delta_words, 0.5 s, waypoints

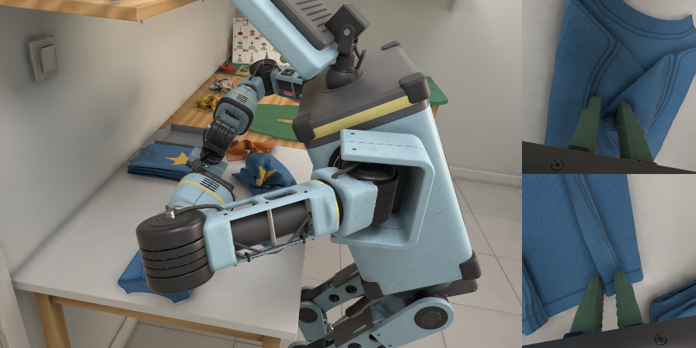R -147 665 1073, -36 93 6, -92 -37 16, 14. L -134 659 749, -34 94 5, -93 -35 15, 20. Base. Camera 691, 4 49 87, 100 -9 0

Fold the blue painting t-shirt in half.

R right 10 up 2 near 2 tipnear 1 tipright 9 open 11 L right 11 up 1 away 1 tipnear 2 tipright 10 open 11
